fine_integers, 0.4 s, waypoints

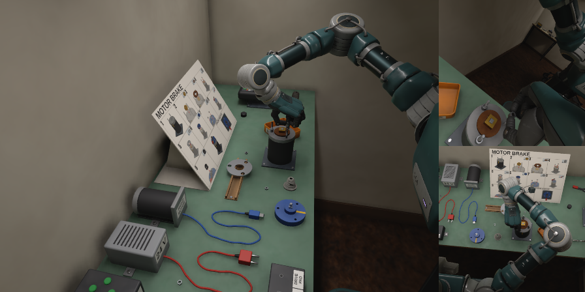R 408 -254 154, -3 -14 -99, -98 -17 6, 2, tips 17 34 107, 19 57 108, 6 44 66, -10 42 59, -21 41 54. Base. Camera 387 578 682, 23 -77 -59, -96 -26 -4
40806,-25443,15411,23086,-19343,972,179,1748,3368,10662,1882,5667,10780,628,4428,6647,-983,4193,5917,-2138,4071,5360,0,0,0

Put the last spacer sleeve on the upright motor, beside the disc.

40834,-24956,15463,23470,-19661,573,0,1760,3625,10582,1941,5315,10590,628,4439,6653,-992,4212,5891,-2097,4072,5357,3,23,1
